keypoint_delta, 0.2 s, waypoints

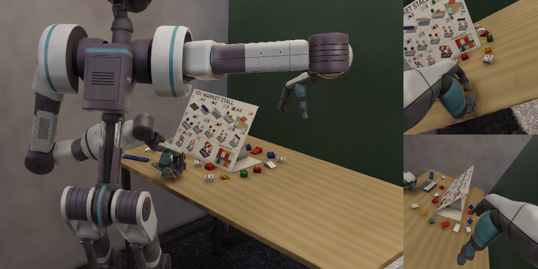R 366 553 1943, -10 99 -8, -50 3 87, 119, tips 21 -14 152, 30 130 154, 6 130 155. L -116 810 1873, 6 99 -14, -68 -6 -73, 1, tips 25 -42 133, 27 -73 136, 8 -56 78. Base. Camera 826, 0 32 95, 100 0 0

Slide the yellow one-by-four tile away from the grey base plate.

R500501500500499501501499501t500500500i500500500 L533508487497500502494500493t501490496i502510495m500500500 B500500500
